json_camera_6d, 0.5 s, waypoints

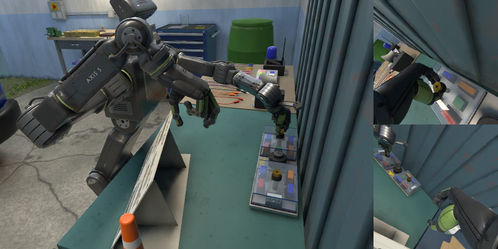R 15 -9 597, 5 88 48, 100 -2 -7, 46, tips 15 16 124, 24 77 126, 6 77 125, -10 40 66, -21 39 59. L 397 25 1089, 6 88 48, -70 37 -60, 23, tips 16 -28 124, 24 -66 125, 6 -66 125, -10 -40 66, -22 -39 59. Base. Camera 660, -5 -88 -48
{"right": {"position": [0.015, -0.009, 0.597], "rotation": [0.056, -0.478, 0.876, 0.997, -0.019, -0.073], "gripper": 0.046, "thumb": [0.015, 0.016, 0.124], "index": [0.024, 0.077, 0.126], "middle": [0.006, 0.077, 0.125], "ring": [-0.010, 0.040, 0.066], "little": [-0.021, 0.039, 0.059]}, "left": {"position": [0.397, 0.025, 1.089], "rotation": [0.708, 0.302, -0.638, -0.704, 0.374, -0.604], "gripper": 0.023, "thumb": [0.016, -0.028, 0.124], "index": [0.024, -0.066, 0.125], "middle": [0.006, -0.066, 0.125], "ring": [-0.010, -0.040, 0.066], "little": [-0.022, -0.039, 0.059]}, "base": [0.000, 0.000, 0.000]}

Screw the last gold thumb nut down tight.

{"right": {"position": [0.015, -0.009, 0.597], "rotation": [0.065, -0.476, 0.877, 0.997, -0.013, -0.081], "gripper": 0.047, "thumb": [0.015, 0.016, 0.124], "index": [0.024, 0.077, 0.126], "middle": [0.007, 0.078, 0.125], "ring": [-0.010, 0.040, 0.066], "little": [-0.021, 0.039, 0.060]}, "left": {"position": [0.395, 0.025, 1.090], "rotation": [-0.200, 0.473, -0.858, -0.979, -0.052, 0.199], "gripper": 0.005, "thumb": [0.016, -0.048, 0.118], "index": [0.023, -0.056, 0.122], "middle": [0.006, -0.056, 0.121], "ring": [-0.010, -0.040, 0.061], "little": [-0.021, -0.040, 0.056]}, "base": [0.000, 0.000, 0.000]}
